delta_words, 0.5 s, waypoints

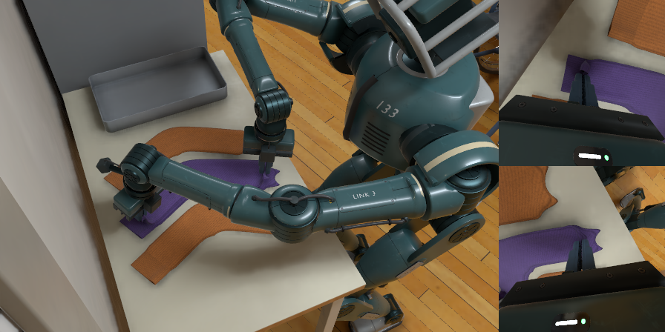R 37 953 730, -5 100 0, 100 5 -5, 4. L -244 955 604, -19 98 8, 60 5 80, 3. Base. Camera 1784, 0 79 61, 100 0 0

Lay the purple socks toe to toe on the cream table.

R right 2 down 2 near 2 tipaway 0 open 32 L down 2 near 4 tipaway 0 open 33 B500500500
